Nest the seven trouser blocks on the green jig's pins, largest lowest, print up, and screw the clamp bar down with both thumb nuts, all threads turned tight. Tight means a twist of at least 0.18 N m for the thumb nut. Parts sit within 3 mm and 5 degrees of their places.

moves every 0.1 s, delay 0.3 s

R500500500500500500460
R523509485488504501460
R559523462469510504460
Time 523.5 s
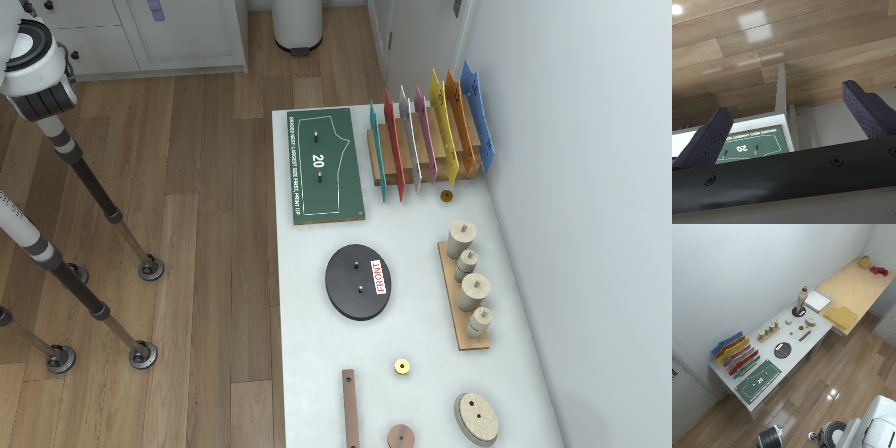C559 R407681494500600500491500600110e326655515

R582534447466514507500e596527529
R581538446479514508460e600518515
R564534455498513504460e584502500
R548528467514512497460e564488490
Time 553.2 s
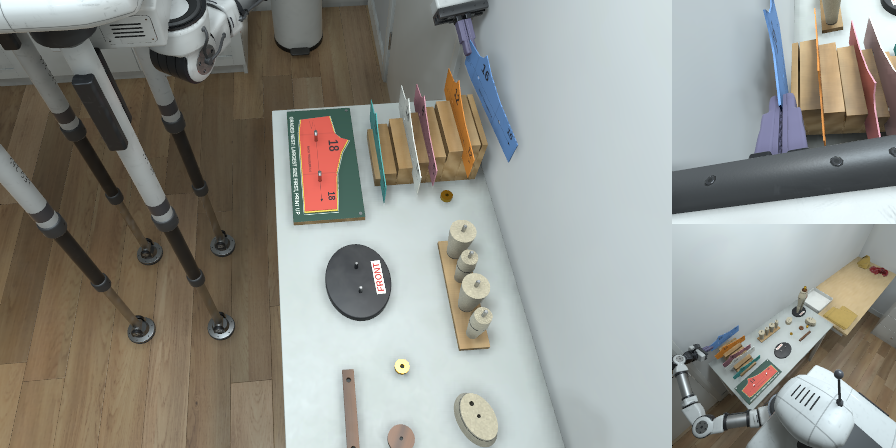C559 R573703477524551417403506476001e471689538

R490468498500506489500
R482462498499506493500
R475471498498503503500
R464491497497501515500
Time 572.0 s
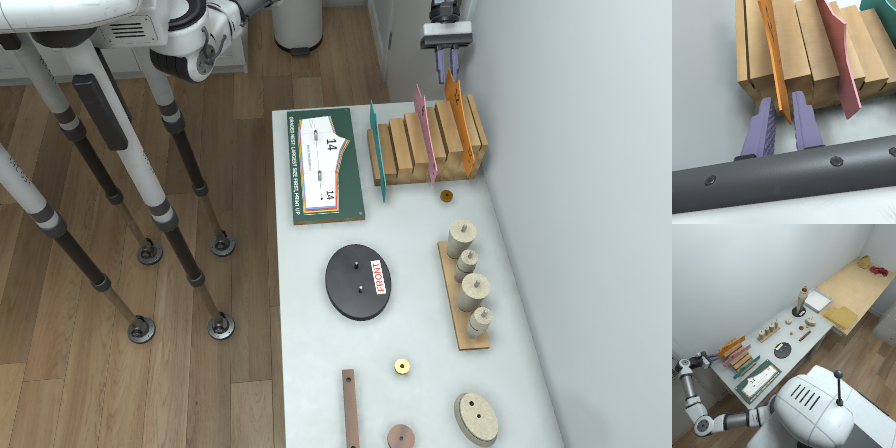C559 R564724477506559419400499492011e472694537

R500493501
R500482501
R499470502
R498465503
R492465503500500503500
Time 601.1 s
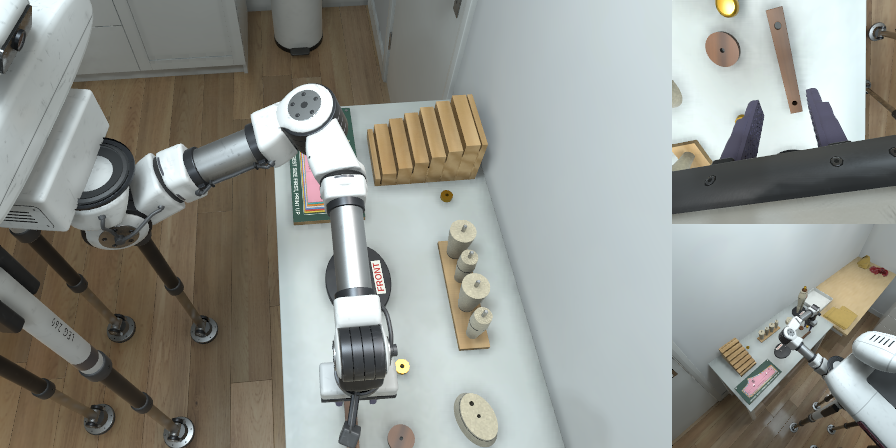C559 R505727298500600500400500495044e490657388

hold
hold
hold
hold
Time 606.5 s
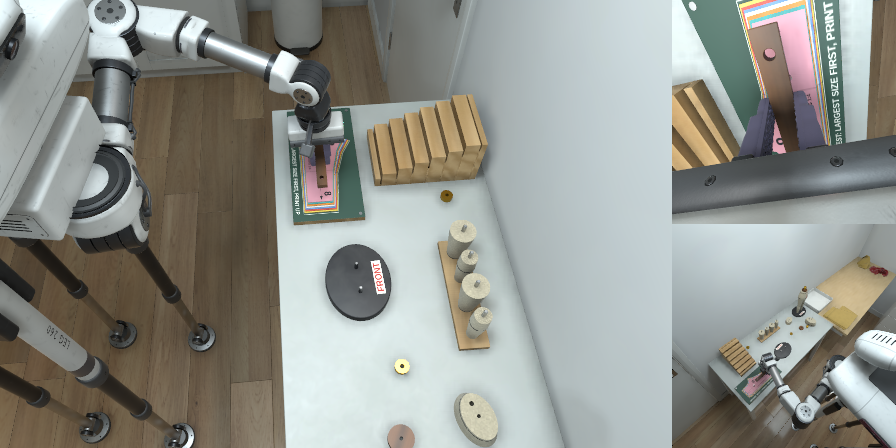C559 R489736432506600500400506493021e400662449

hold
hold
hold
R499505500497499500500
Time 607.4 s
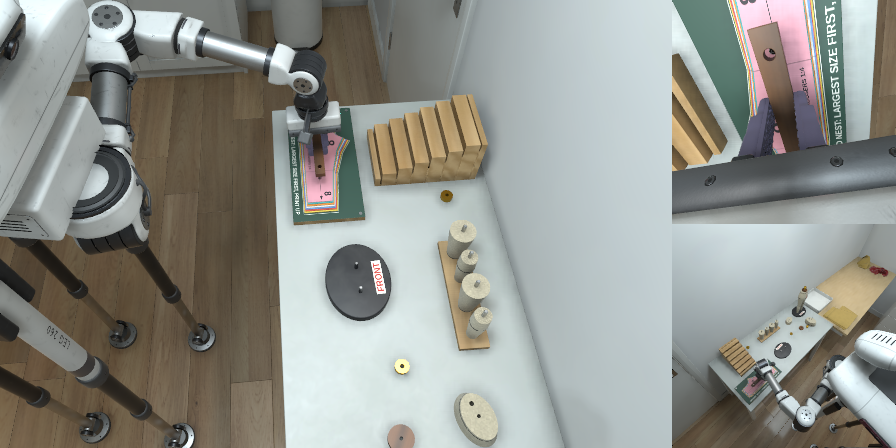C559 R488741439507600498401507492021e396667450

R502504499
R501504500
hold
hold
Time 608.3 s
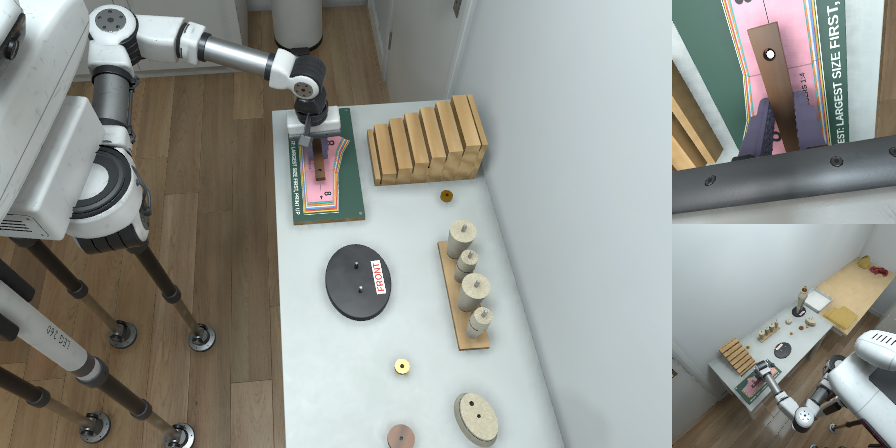C559 R488744439507600497401506492021e397669451

R501504499
R503504497
R503505499499500501500
R501506502499500502500
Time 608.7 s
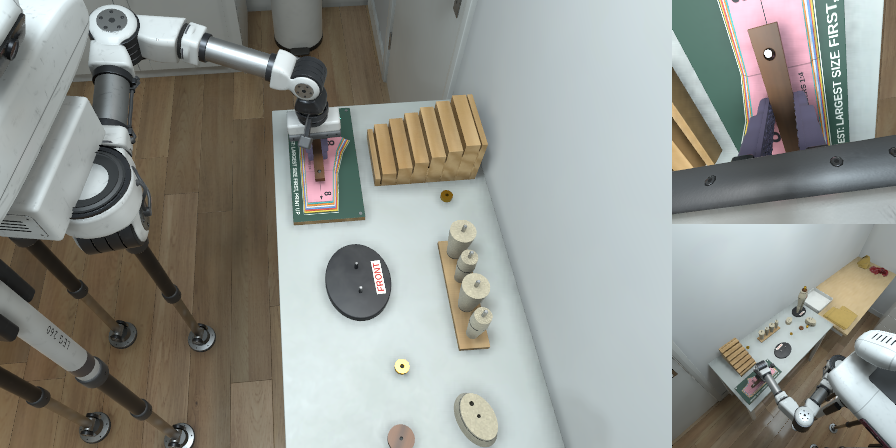C559 R488745440506600497400505493021e397669451

R501505502499500502500
R500506500
R500506499499500501500
hold
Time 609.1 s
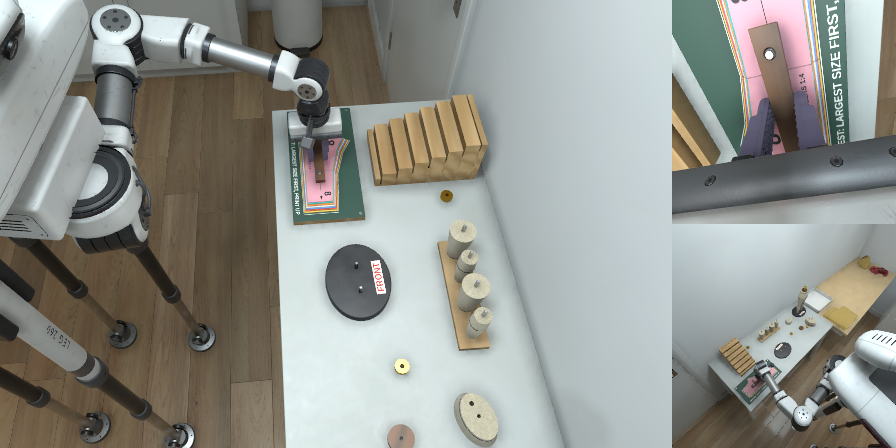C559 R488746439504600497400503492021e399669451

hold
R500503500
hold
R500501499499500499500
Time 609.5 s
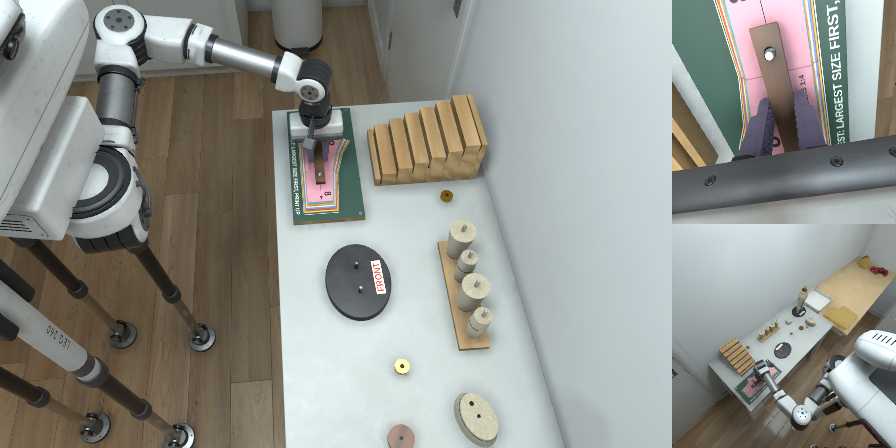C559 R488747439501600497400501492021e400669451

R499497498500500497500
R499495498500500496500
R499496498
R500500500
R503502502
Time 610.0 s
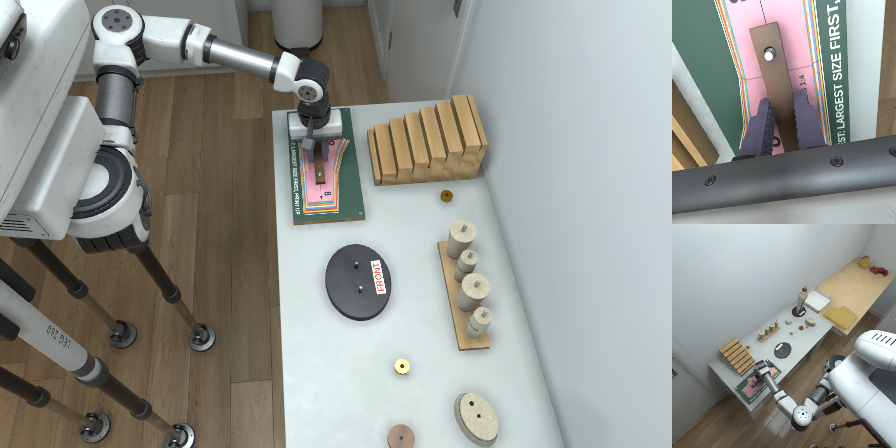C559 R488747439503600497400503492021e399669451

R503502502499500501500
R502501499500500501500
R502502498500500501500
R501504499500500502500
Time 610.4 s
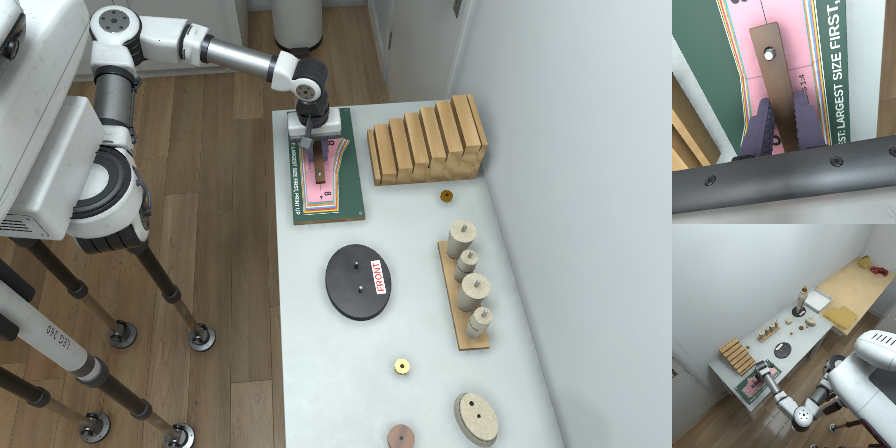C559 R488746439504600496400504492021e398670451

R500504500
hold
hold
R499499501500500498500
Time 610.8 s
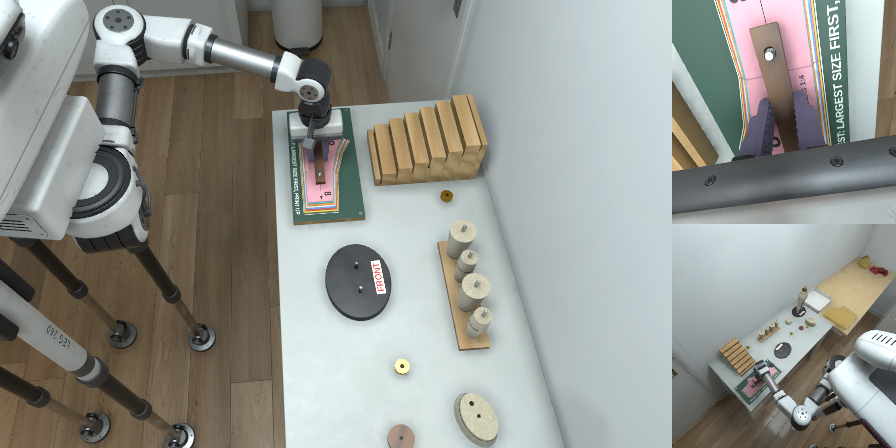C559 R488747439502600496400501492021e400669451

R498495502500500497500
R498496502500500497500
R499497502
R501497499
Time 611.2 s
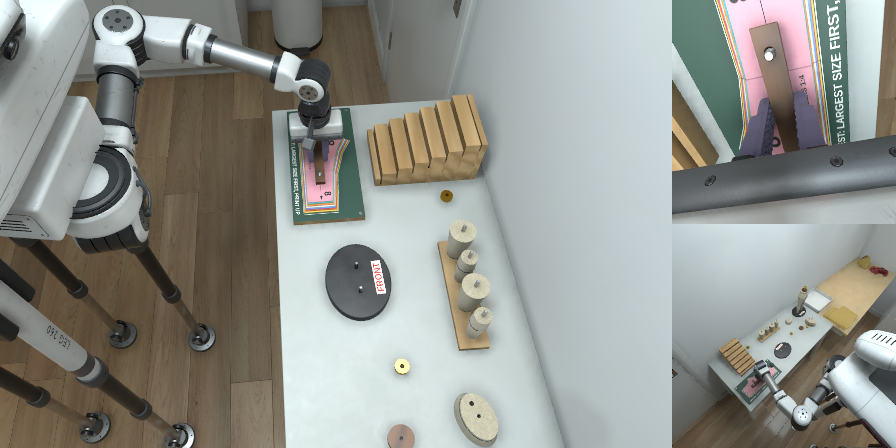C559 R488747439503600497400503492021e399669451

R504498497
R503498500499500501500
R502499503499500501500
R501501503500500501500
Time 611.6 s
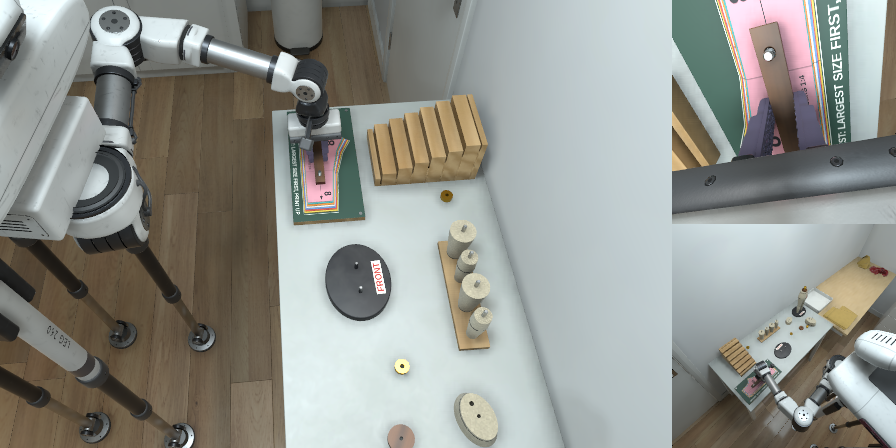C559 R488747439505600497400505492021e398670451

R500503500500500501500
hold
hold
hold
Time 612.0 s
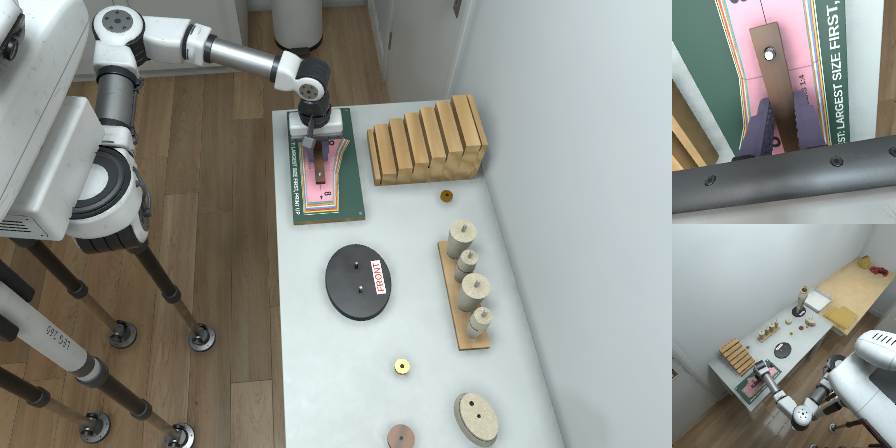C559 R488747439502600496400502492021e399670451

R499499499500500498500
R498495497500500497500
R498496497500500497500
R499497498
R502500501
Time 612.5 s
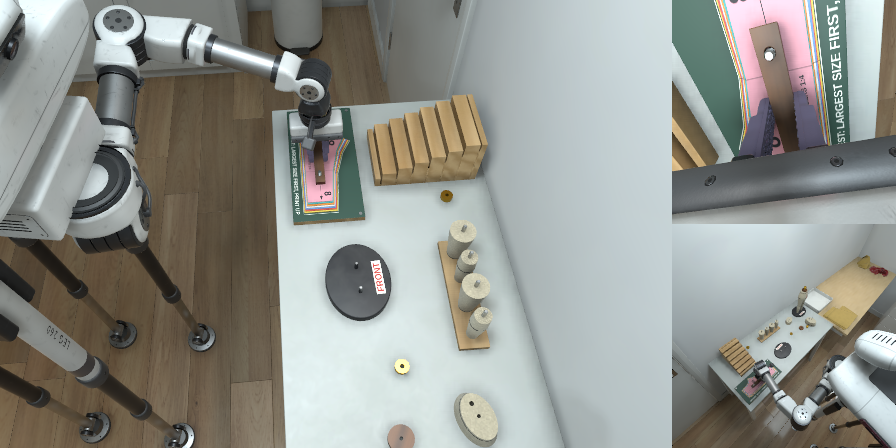C559 R488747439503600496400502492021e399670451

R504501503
R503502500500500501500
R502502497500500501500
R501503498500500501500
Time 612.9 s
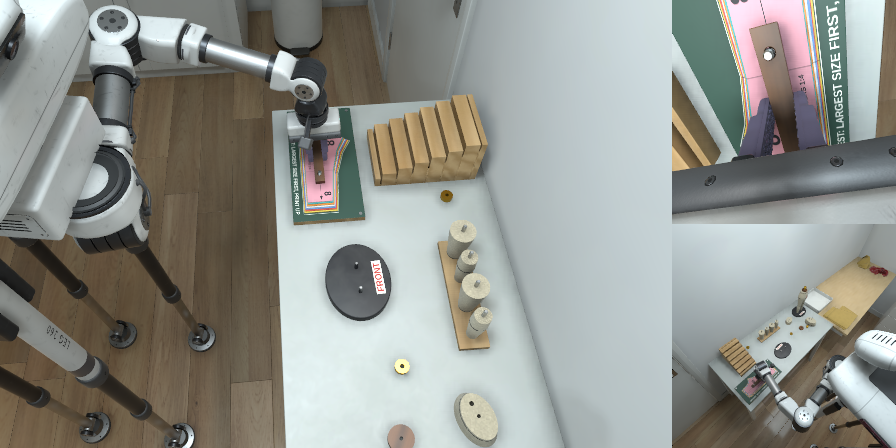C559 R488746439505600496400505492021e397670451

R500504500500500502500
R500504500
hold
hold
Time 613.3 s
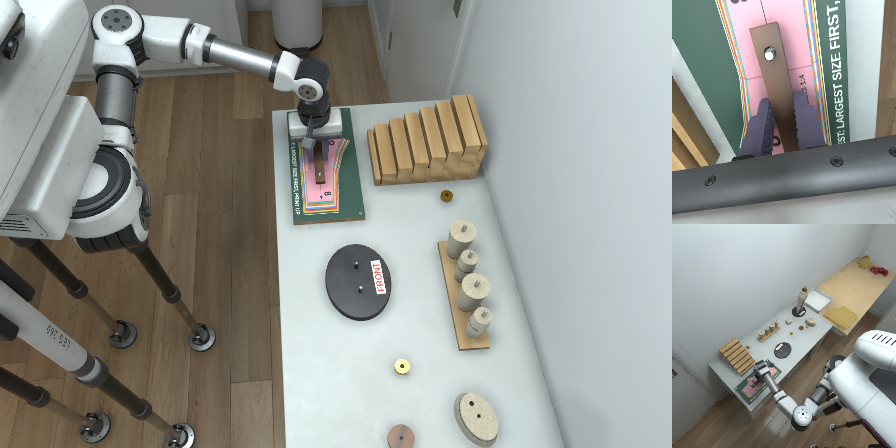C559 R488746439503600496400503492021e399669451

R500502499498500500500
R500502499497500501500
R499502499497499501500
R499502499497499500500
R499502499497500500500
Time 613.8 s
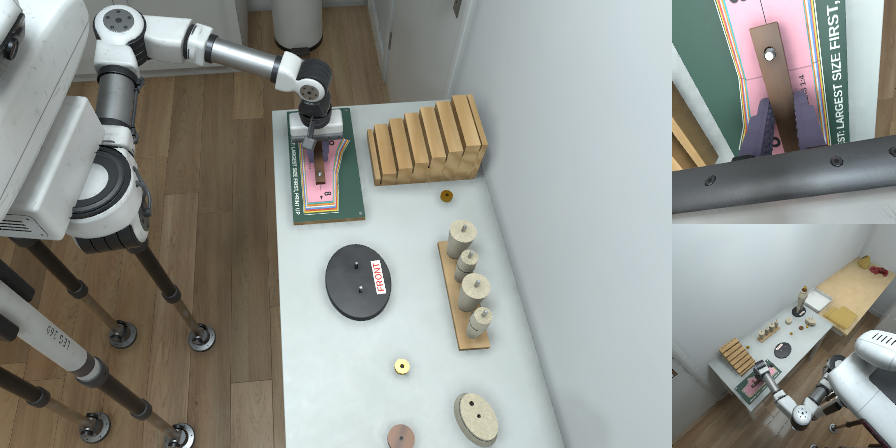C559 R488747439502600496400501492021e400669451

R500501499497500500500
R501501500496500500500
R501502500495500499500
R500502500
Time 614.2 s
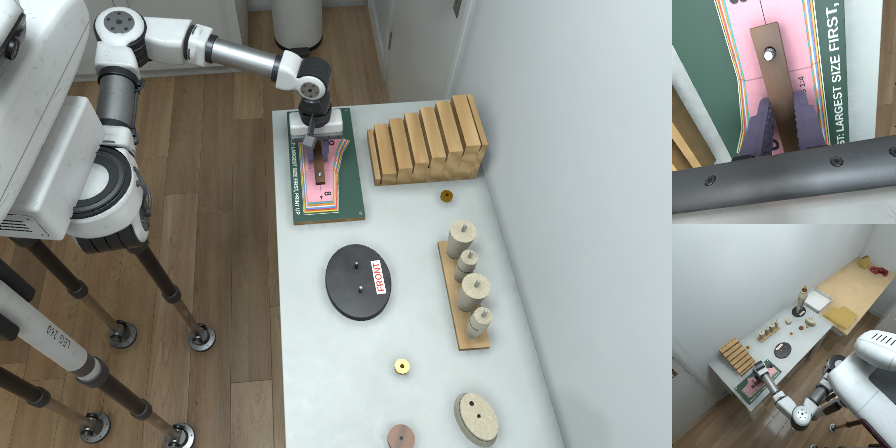C559 R488747439501600492400501491021e399671451

hold
hold
R500501500500500501500
R500502500499500501519
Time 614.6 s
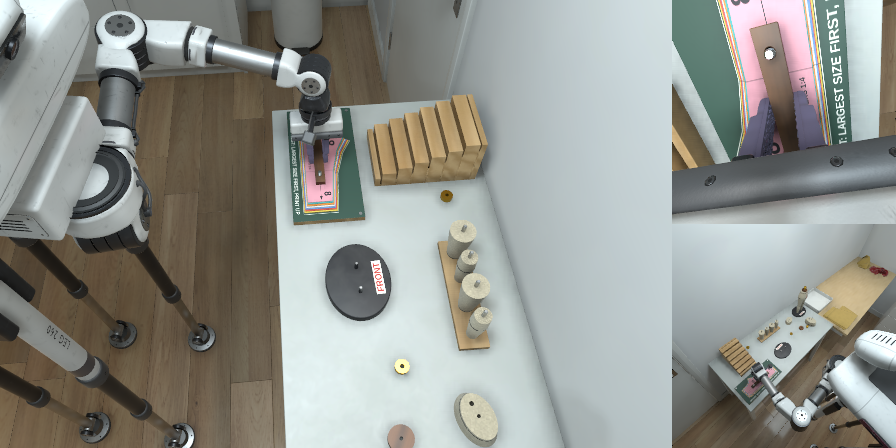C559 R488748439502599487400501491021e399673452

hold
R500498500500500500523
R503486499500496501500
R507474498501490502500
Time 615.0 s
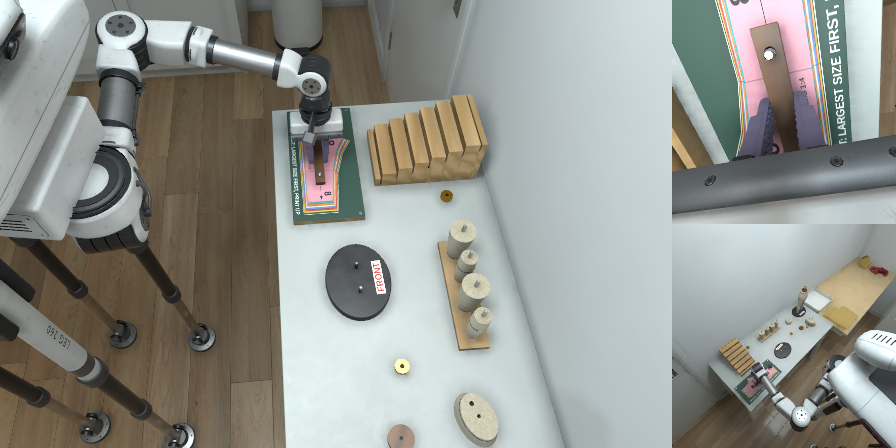C559 R488748439501599487400500491021e399673452

R516473495501478503500
R524479493502467504500
R530489491502458506500
R533494490503454506500
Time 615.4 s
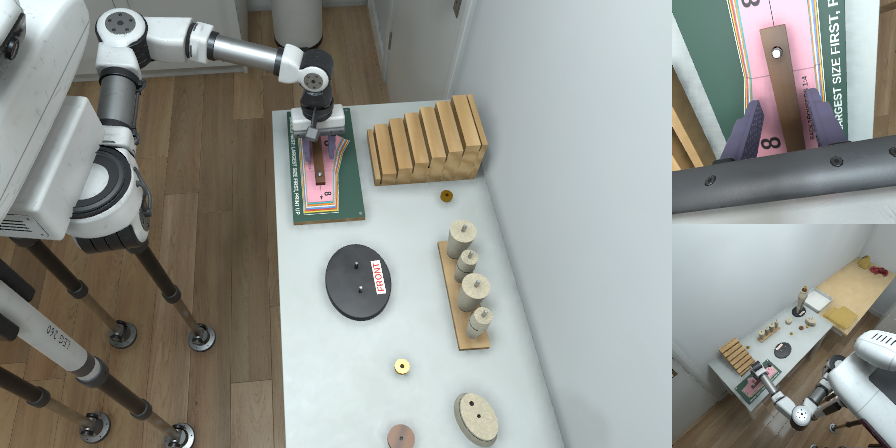C559 R489743439501599487401499485044e400670451

R534498490503451505500
R534498490504451504500
R534499490504451504500
R535499490504451504500e538497491
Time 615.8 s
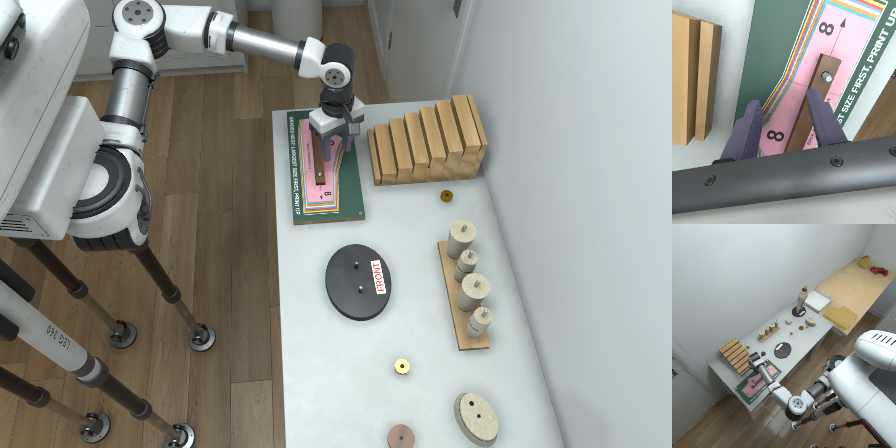C559 R500738435499600490423493437044e413663450

R534498490504451503500e536504492
R534499490504451502500e535503490
R534498490505451502500
R534498490505451501500
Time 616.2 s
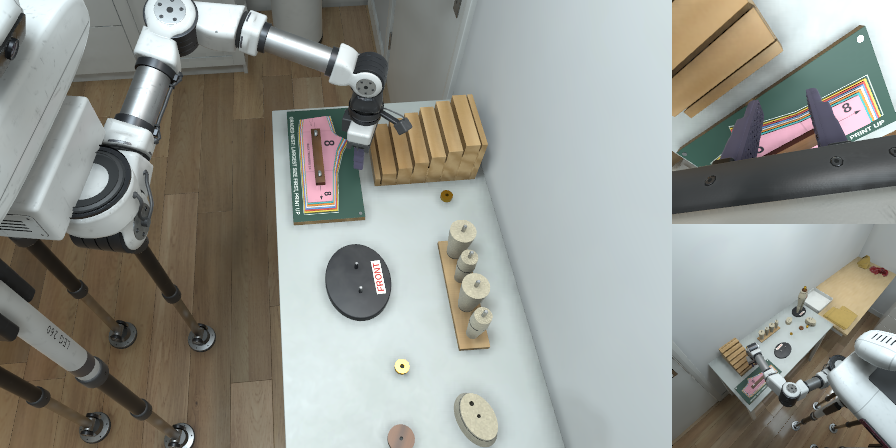C559 R514737431497600495480495402044e429658445

R534499489505452500500
R533500490505452500500
R534501490505451500500
R534503490506451499500
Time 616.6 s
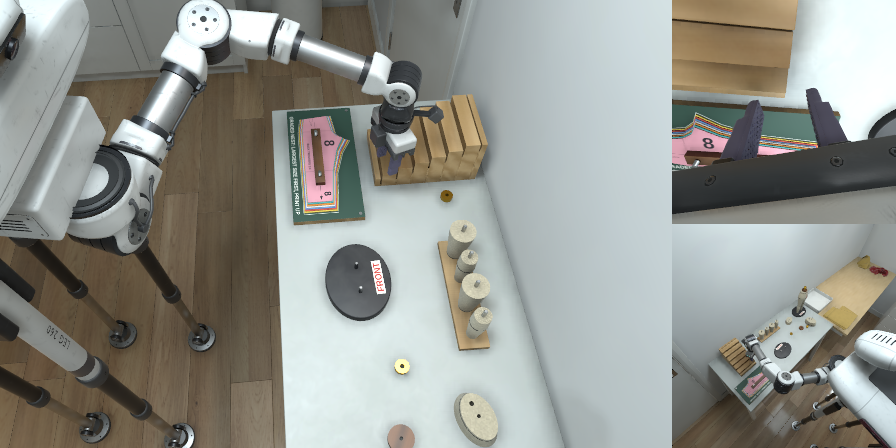C559 R526736428496600499539501408044e443658440

R534508490506451498500
R534512490506451498500
R534516490506452497500
R533518490506453497500
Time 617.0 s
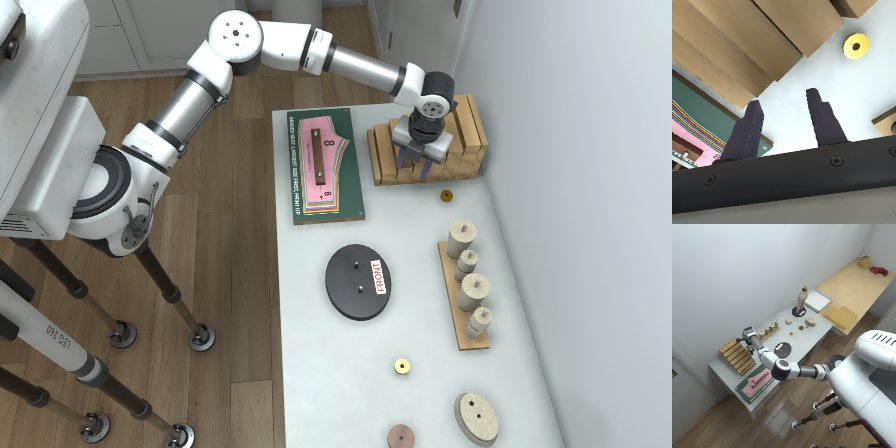C559 R540737424494600503588507453044e458658431

R529521491506458497500
R524521493505465497500
R515514496503478498500
hold
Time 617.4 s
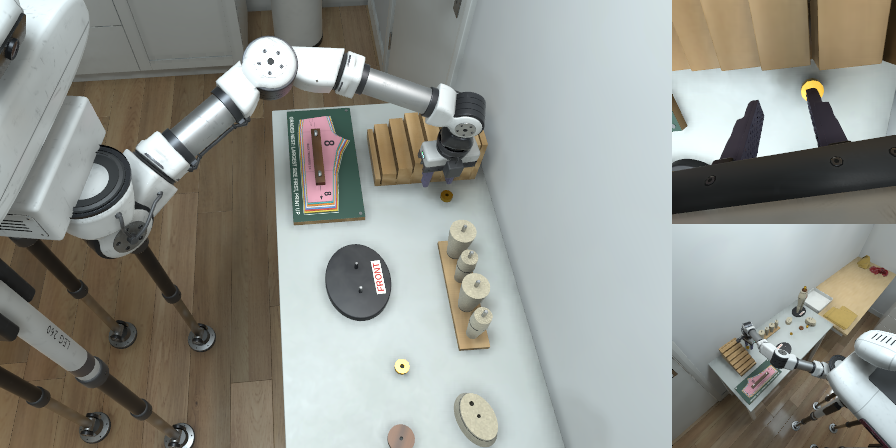C559 R555743419493599509596505527044e472663420

hold
R499500500
hold
R500505501501500501500
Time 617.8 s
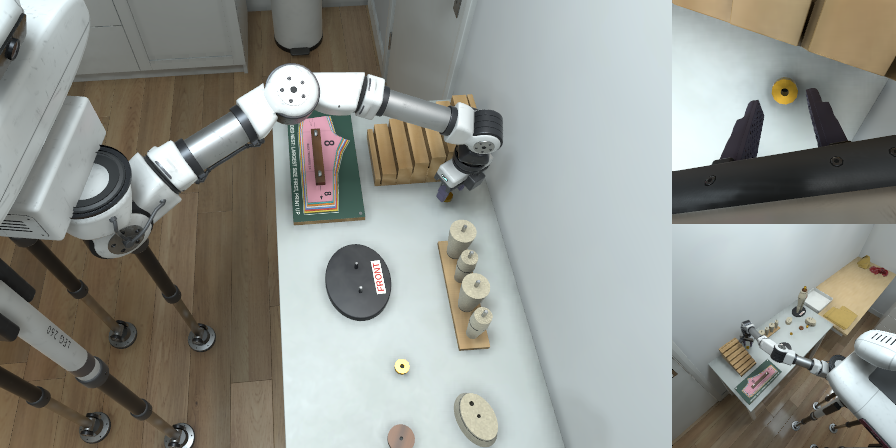C559 R562748417492599511582500557044e479669413

R499514505503500502500
R498519505503500502500
R498516503
R500508501500500500460
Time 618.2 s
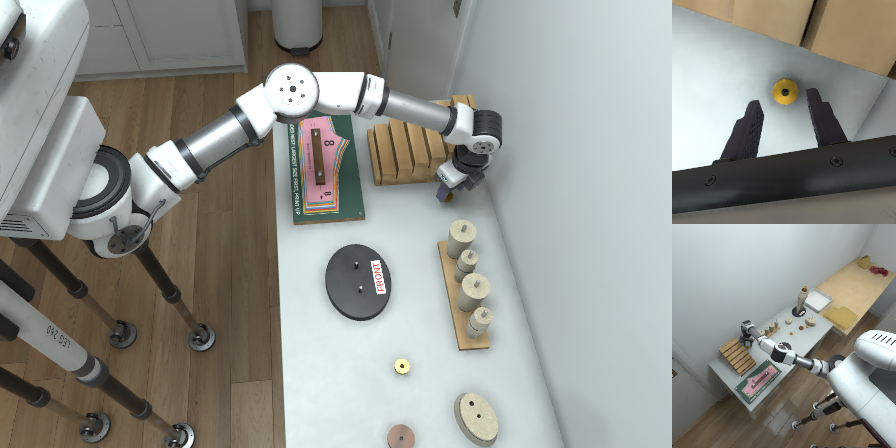C559 R562749417492599511582500557044e479669413

R500503500500500500460
R500501500500500500460
hold
hold
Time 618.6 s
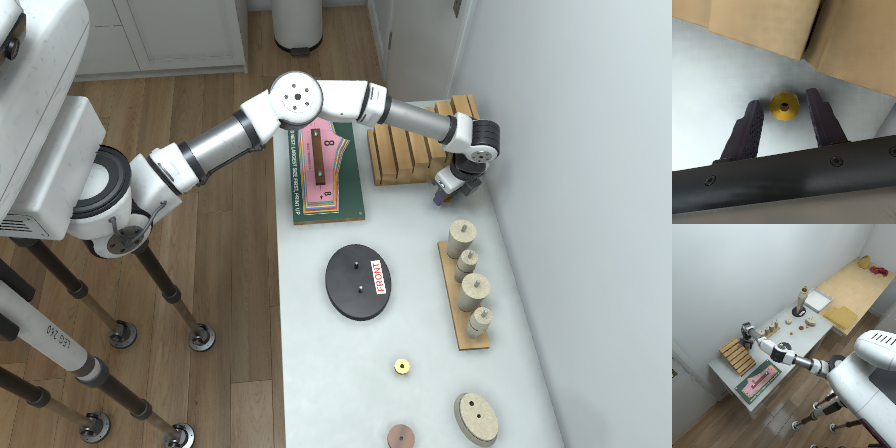C559 R561755419490599514582500557044e480672412

R500500500500500500467
hold
hold
R499490499
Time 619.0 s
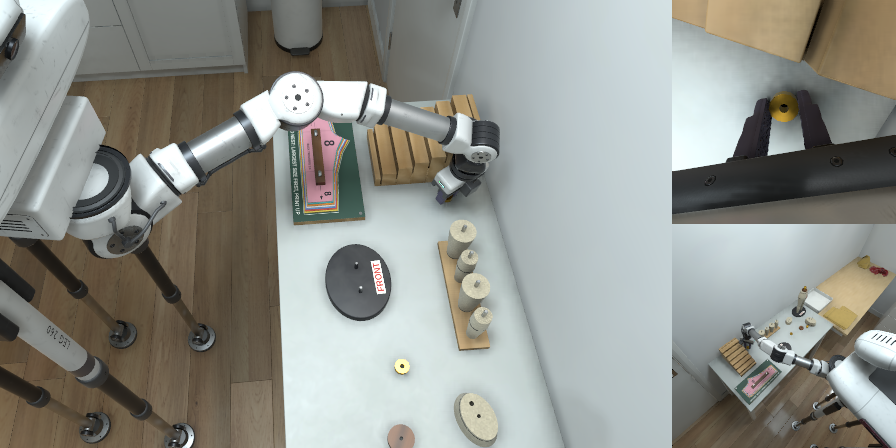C559 R561755419490599514582500557027e480672412

R498473499
R496459499
R494454499
R488458503500498500500e485476509
R480461508500495500500e478478517
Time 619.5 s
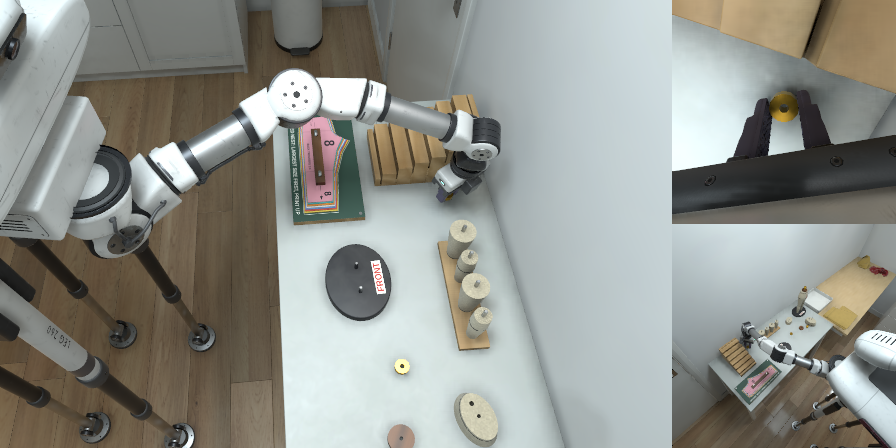C559 R561753418490599514582500557027e479670412

R468469516500492500500e469482528
R457478523499490500500e460484534
R448489528499487501500e452491539
R443497531499486501500e449495538
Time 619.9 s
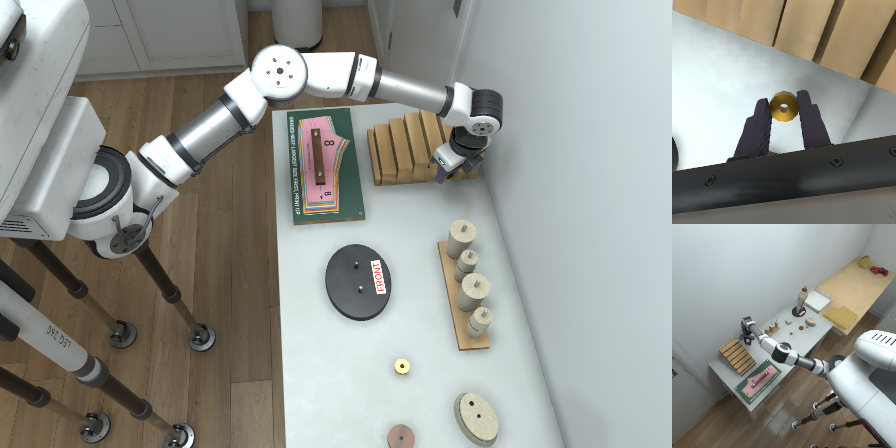C559 R557736419490599514581500559027e473659416

R442502532499486501500e446500536
R441504532499486500500e445502532
R441505532500485500500e445498525
R441505532500485501500e446500521
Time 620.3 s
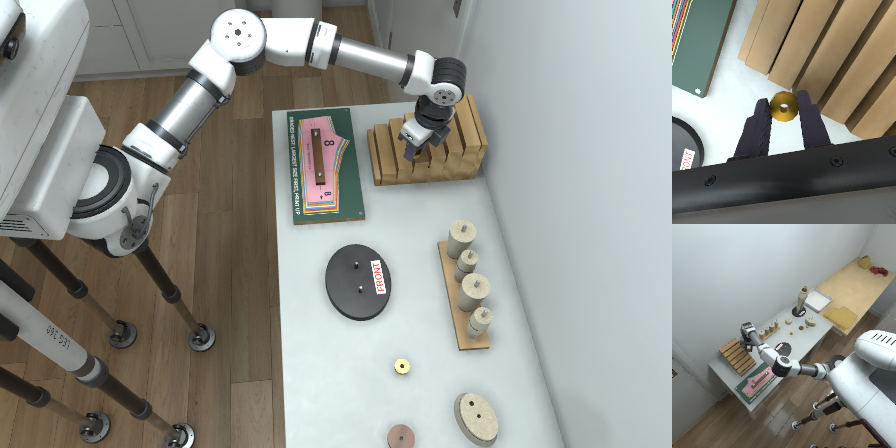C559 R537728430488599512569500572027e455655431

R441504531499485501500e446506519
R442504531499486501500e446506515
R446506530500487501500
R453509526500488501500
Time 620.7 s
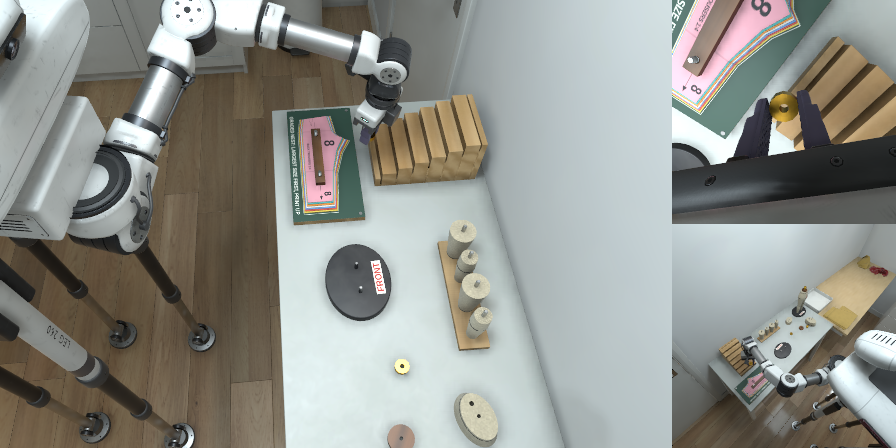C559 R513729443486599509554500584027e433654442

R466509518500492501500
R483506509500496501500
hold
hold
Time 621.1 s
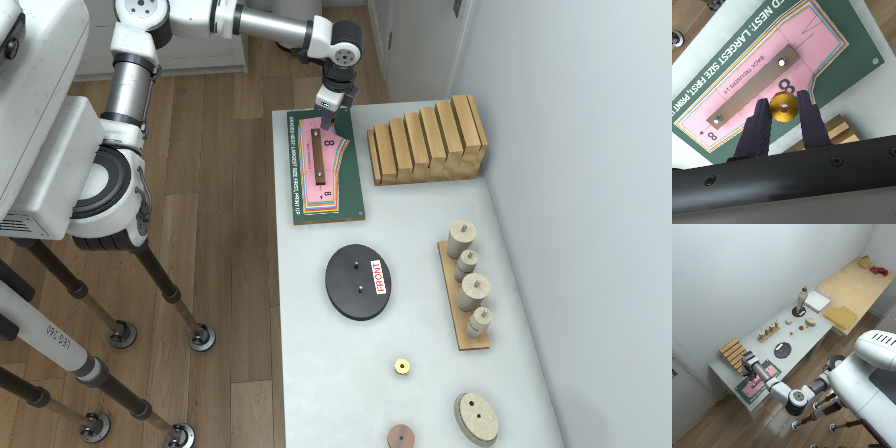C559 R492732455484599505537501593027e413655447

hold
R498507501
R496514501501500501500
R496517501
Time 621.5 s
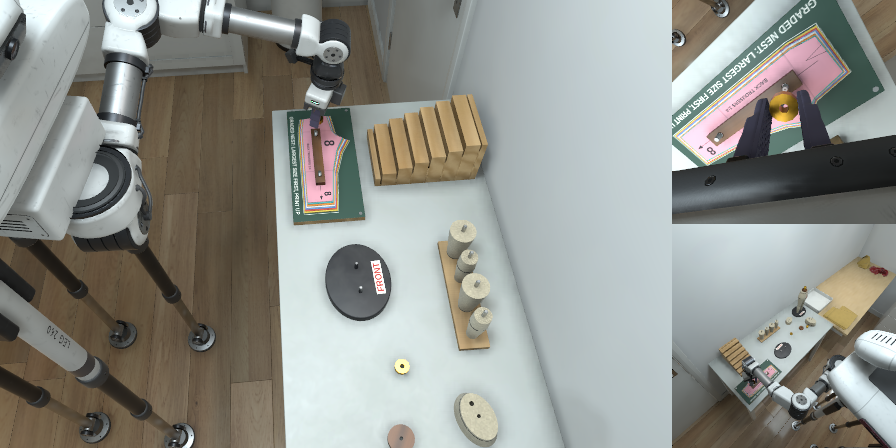C559 R487733457483598505534501594027e410655447

R499515501
R500511500
R501508500
R500507500
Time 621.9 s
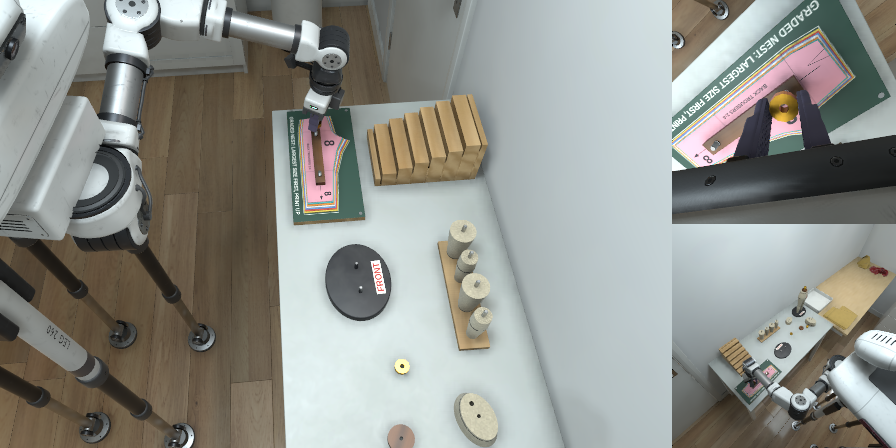C559 R486738457482598506534501594027e410657448

R500507500
R500507500
R500506500
hold
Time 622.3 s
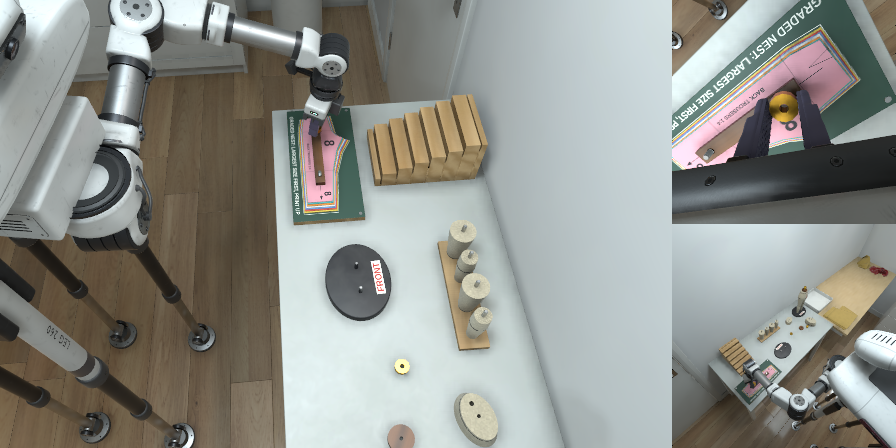C559 R486741457482598506534501594027e410659449

R500501500
hold
hold
R500500500500524500500
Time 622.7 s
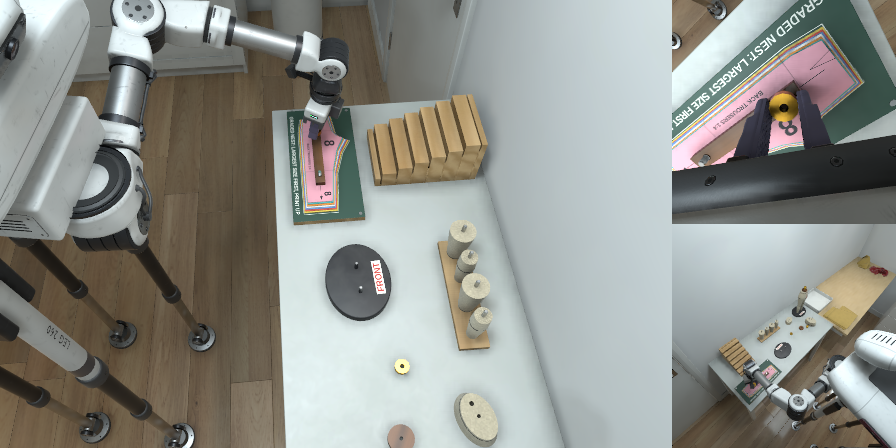C559 R486744458482598506534500594027e411660449

R500501500500549500500
R501501500500562500500
R501501500499563500500
R501501500499563501500
R501501500499563501500
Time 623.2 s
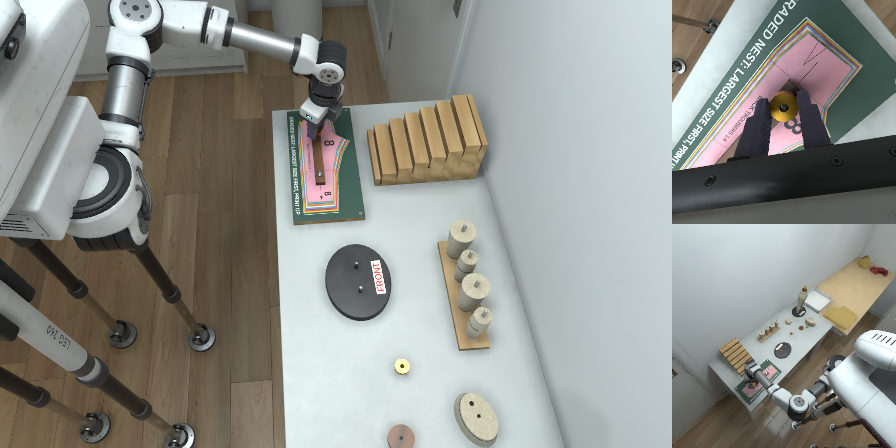C559 R486744458485598511561500579027e409660449

R501501500499563501500e476510501
R500501500499563501500
R500501500500563501500
R500501500500563501500
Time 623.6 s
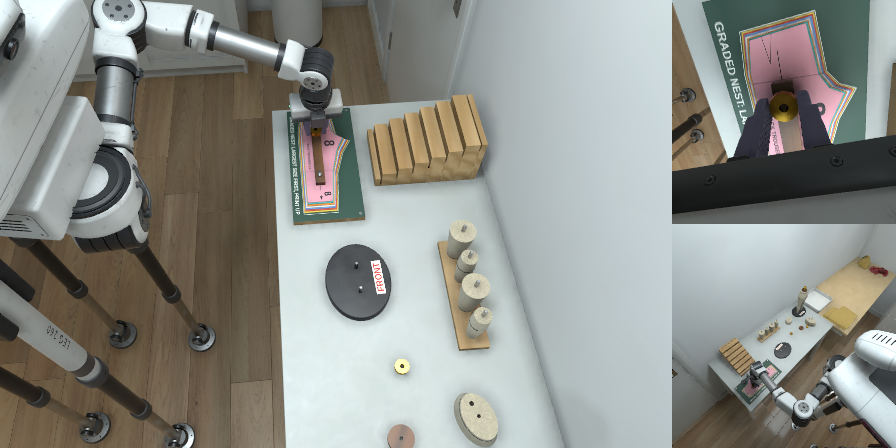C559 R487744458497598518599501515027e401661449

R500501499500563501500
R500501499500563501500
R500501499500563501500
R499501500500563501500
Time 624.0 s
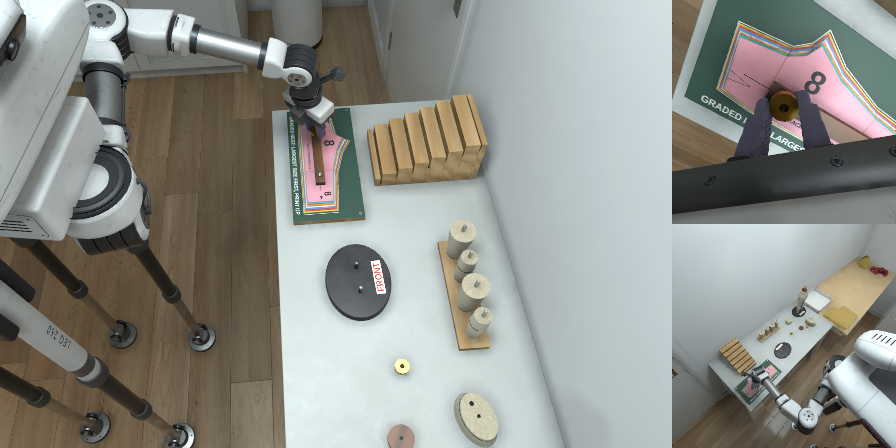C559 R487744458511599513575501434027e392666449

R499501500500563501500e503521504
R499501500500563501500
R499501500500563501500
R499501500500563501500
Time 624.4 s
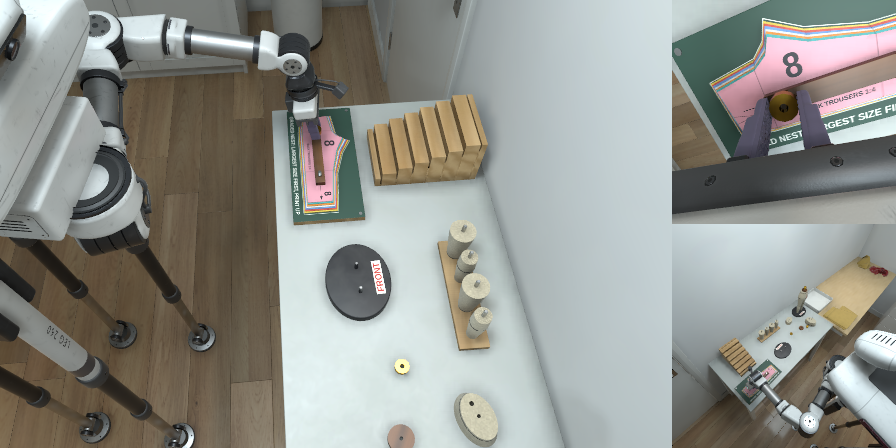C559 R487744457517599498486500401027e389673450

R499501500500563501500
R499501500500563501500
R499501500500563501500
R499501500500563501500
